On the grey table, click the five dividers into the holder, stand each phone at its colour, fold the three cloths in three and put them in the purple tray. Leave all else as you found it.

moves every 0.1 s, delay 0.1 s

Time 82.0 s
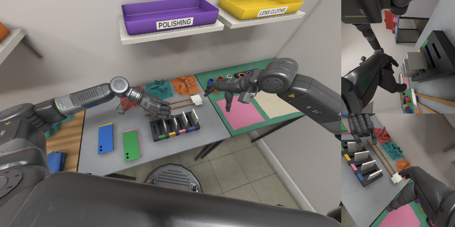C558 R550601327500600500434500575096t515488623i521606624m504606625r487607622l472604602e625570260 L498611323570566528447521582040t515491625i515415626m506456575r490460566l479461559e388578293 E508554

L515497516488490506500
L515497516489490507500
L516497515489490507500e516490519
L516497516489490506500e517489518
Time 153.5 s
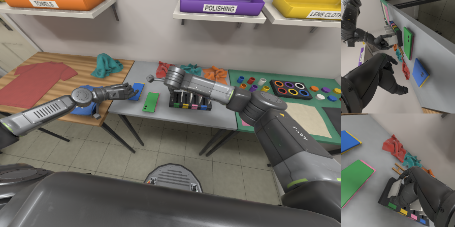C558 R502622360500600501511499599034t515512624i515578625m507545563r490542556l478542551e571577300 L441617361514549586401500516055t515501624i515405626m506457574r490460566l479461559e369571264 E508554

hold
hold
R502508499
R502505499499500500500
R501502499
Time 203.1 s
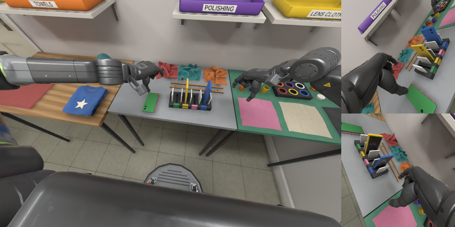C558 R578597337500600500457500590050t515502625i515591626m507544574r490541566l479539560e631559250 L480593349513594532434533432057t515502624i515405625m506457574r490459566l478461559e385538295 E508554

L487509493510510508500e489506489
L491513493510509508500
L493514492511509508500
L495515492511510508500
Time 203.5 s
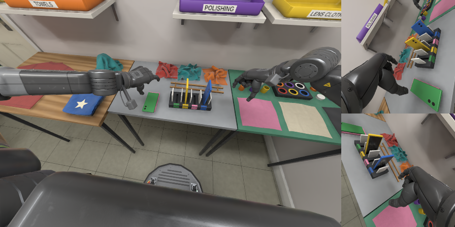C558 R579597337500600500457500590050t515502625i515591626m507544574r490541566l479539560e631559250 L475598347508589545421533448057t515502624i515405625m506457574r490459566l478461559e380541290 E508554

L495515492510510508500
L495515492510510508500
L495515492511510507500
L494516492511510507500
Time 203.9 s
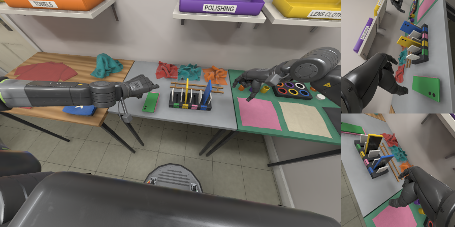C558 R579597337500600500457500590050t515502625i515591626m507544574r490541566l479539560e631559250 L473604344506581558411530466057t515502624i515405625m506457574r490459566l478461559e377545287 E508554

L494515493510510508500
L494515493510509508500
L495516493511509508500
L495516492511510508500
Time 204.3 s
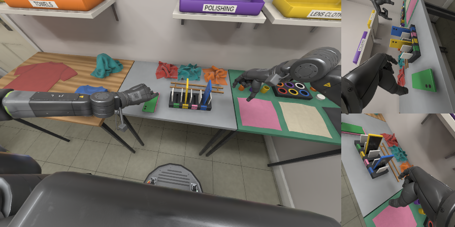C558 R579597337500600500457500590050t515502625i515591626m507544574r490541566l479539560e631559250 L470611342506572569404524484057t515502624i515405625m506457574r490459566l478461559e375550284 E508554

L494515493511510508500
L494515493511510508500
L494516493510510508500
L494515493510509507500
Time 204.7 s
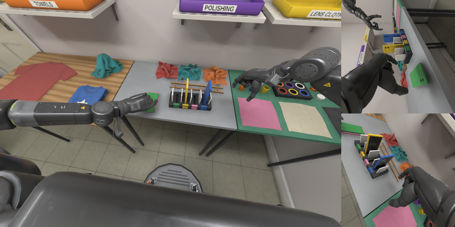C558 R579597337500600500457500590050t515502625i515591626m507544574r490541566l479539560e632559250 L468618339509560579401513501057t515502624i515405625m506457574r490459566l478461559e373555281 E508554

L495514494509509507500
L496512495508508506500
L497509496506506505500e499501499
L497506497504503503500
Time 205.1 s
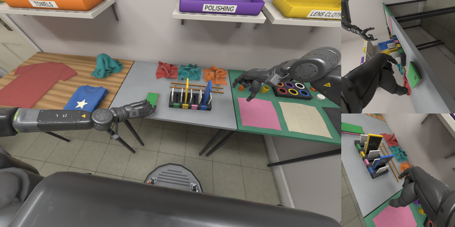C558 R579597337500600500457500590050t515502625i515591626m507544574r490541566l479539560e632560250 L466624337514550585401501516057t515502624i515405625m506457574r490459566l478461559e372559278 E508554

L499502499502501501500
L500500499
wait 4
L501499500
hold
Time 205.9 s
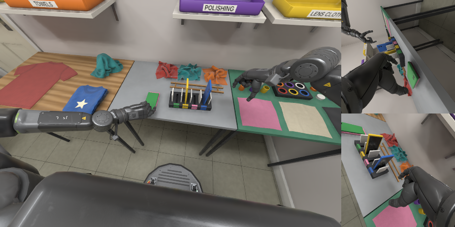C558 R579597337500600500457500590050t515502625i515591626m507544574r490541566l479539560e631559250 L466624336515549586401500517057t515502624i515405625m506457574r490459566l478461559e372559278 E508554

hold
L500499500
hold
L500500500
L500505501
L500510501
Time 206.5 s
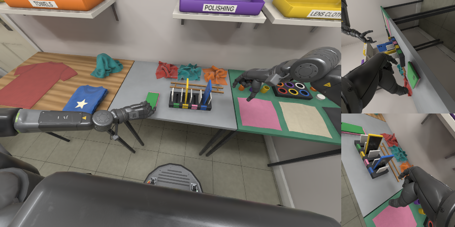C558 R579597337500600500457500590050t515502625i515591626m507544574r490541566l479539560e631559250 L466624337515549586401500517057t515502624i515405625m506457574r490459566l478461559e372559279 E508554

L500513501
L500514501
L500513501
L500513501
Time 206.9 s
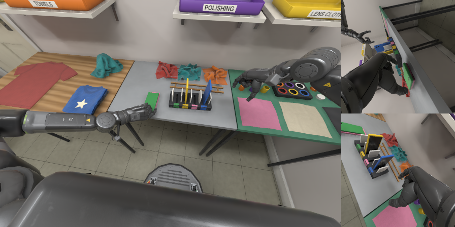C558 R579597337500600500457500590050t515502625i515591626m507544574r490541566l479539560e631559250 L466631337515549586401500517057t515502624i515405625m506457574r490459566l478461559e374563280 E508554

L500510501
L500507501
L500504500
L500503499
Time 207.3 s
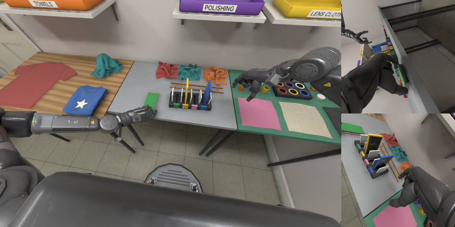C558 R579597337500600500457500590050t515502625i515591626m507544574r490541566l479539560e631559250 L466634338515549586401500517057t515502624i515405625m506457574r490459566l478461559e375565281 E508554

hold
hold
hold
Lt500494500i500506500
hold
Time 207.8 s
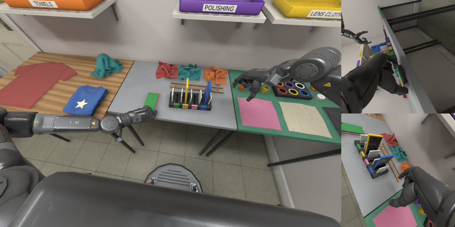C558 R579597337500600500457500590050t515502625i515591626m507544574r490541566l479539560e631559250 L466635338515549586401500517055t515501624i515406625m506457574r490459566l478461559e375565281 E508554

Lt500495500i500506500
Lt500495500i500506500
Lt500495500i500506500
Lt500495500i500501500
Lt500491500i500509500r500500499
Lt500482499i501519499m500500497r500500497l501499498
Lt501473498i502529497
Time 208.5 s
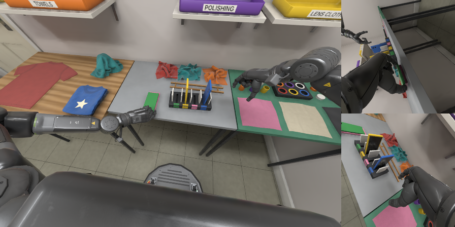C558 R579597337500600500457500590050t515502625i515591626m507544574r490541566l479539560e631559250 L466635338515549586401500517044t515494624i515413625m506457574r490460565l478461559e375565281 E508554

Lm500500497r500500497l501499497
Lt502471497i503528496m500500497r500500497
Lm500500497l500500498
Lm500500497r500500497l500500498
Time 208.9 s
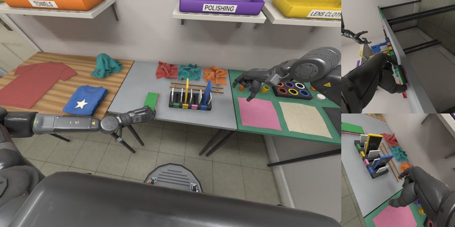C558 R579597337500600500457500590050t515502625i515591626m507544574r490541566l479539560e631559250 L466635338515549586401500517043t515494625i515415625m506456569r490459561l479460556e375565281 E508554

hold
Lm500500497r500499497l500499498
hold
Lm500500497r500499498l500499498
hold
Lm500499498r500499498l500499498
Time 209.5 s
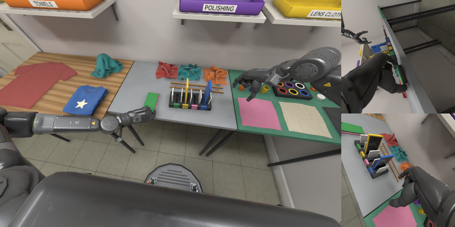C558 R579597337500600500457500590050t515502625i515591626m507544574r490541566l479539560e631559250 L466635338515549586401500517043t515494625i515415625m506456564r490459557l478459552e375566281 E508554

L500498500499500500500
L500495500497499501500
L501490500494497501500
L502486501492496501500
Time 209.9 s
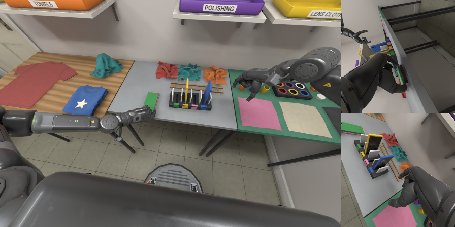C558 R579597337500600500457500590050t515502625i515591626m507544574r490541566l479539560e632559250 L466634338513552585401500515043t516493625i516415625m506455563r490458556l478458551e375564281 E508554

L502484501490494501500
L502483501488493501500
L502483501487493501500
L502482501486493501500e506476510
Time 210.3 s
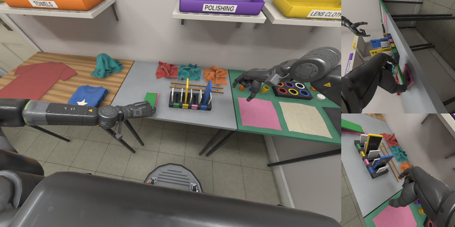C558 R579597337500600500457500590050t515502625i515591626m507544574r490541566l479539560e631559250 L467628338506564576400501507043t515493625i516415626m506455563r490458556l478458551e376556285 E508554

L503482501486493500500e507478509
L503483500486493499500e507478508
L503483501487493499500e508478508
L502483501487493500500e507477507
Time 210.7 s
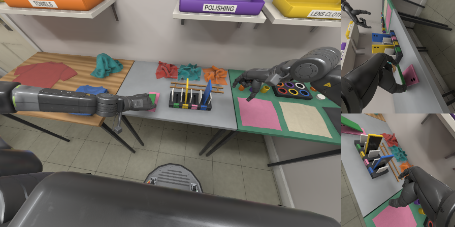C558 R578597337500600500457500590050t515502625i515591626m507544574r490541566l479539560e631559250 L468621338498580560400501495043t515493625i516415626m506455563r490458556l478458551e379544290 E508554

Re500500500 L502482502486492499500e508479506
L503483503487492498500e508482505
L504484504487492498500e507485505
L503485504487492498500e506489504
